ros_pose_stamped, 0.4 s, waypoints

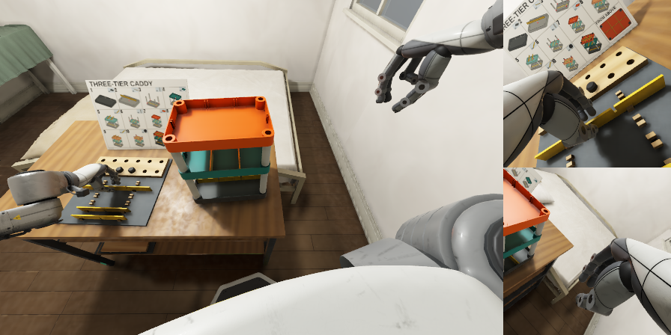R 364 -402 420, 1 1 -100, 100 -1 1, 19, tips 16 33 134, 26 68 135, 6 68 136, -10 43 71. L 638 374 44, 9 -3 -100, -94 32 -9, 13, tips 16 -36 134, 25 -65 135, 7 -65 135, -11 -44 71. Base. Head -17 52. Camera 126 -23 626, 59 -18 -79, -30 -95 0
right_pose: {position: {x: 0.3639, y: -0.4018, z: 0.4204}, orientation: {x: 0.712, y: 0.703, z: 0.005, w: 0.001}}
right_gripper: {position: 0.0191}
right_thumb: {thumb_x: 0.0156, thumb_y: 0.0328, thumb_z: 0.1342}
right_index: {index_x: 0.0255, index_y: 0.0678, index_z: 0.1352}
right_middle: {middle_x: 0.0065, middle_y: 0.0685, middle_z: 0.1357}
right_ring: {ring_x: -0.0103, ring_y: 0.0429, ring_z: 0.0713}
left_pose: {position: {x: 0.6375, y: 0.3735, z: 0.0437}, orientation: {x: -0.580, y: 0.813, z: -0.038, w: 0.028}}
left_gripper: {position: 0.0132}
left_thumb: {thumb_x: 0.0161, thumb_y: -0.0356, thumb_z: 0.1339}
left_index: {index_x: 0.0254, index_y: -0.0649, index_z: 0.1352}
left_middle: {middle_x: 0.0067, middle_y: -0.0653, middle_z: 0.1353}
left_ring: {ring_x: -0.0108, ring_y: -0.0436, ring_z: 0.0715}
base: {forward: 0.0000, left: 0.0000, turn_left: 0.000}
head: {pan: -0.301, tilt: 0.901}

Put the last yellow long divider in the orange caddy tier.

right_pose: {position: {x: 0.3636, y: -0.4017, z: 0.4205}, orientation: {x: 0.712, y: 0.703, z: 0.005, w: 0.001}}
right_thumb: {thumb_x: 0.0156, thumb_y: 0.0335, thumb_z: 0.1345}
right_ring: {ring_x: -0.0103, ring_y: 0.0429, ring_z: 0.0714}
left_pose: {position: {x: 0.6378, y: 0.3733, z: 0.0385}, orientation: {x: -0.583, y: 0.811, z: -0.041, w: 0.031}}
left_gripper: {position: 0.0129}
left_thumb: {thumb_x: 0.0160, thumb_y: -0.0356, thumb_z: 0.1339}
left_index: {index_x: 0.0254, index_y: -0.0650, index_z: 0.1353}
left_middle: {middle_x: 0.0067, middle_y: -0.0654, middle_z: 0.1354}
left_ring: {ring_x: -0.0108, ring_y: -0.0438, ring_z: 0.0717}
base: {forward: 0.0001, left: 0.0000, turn_left: 0.000}
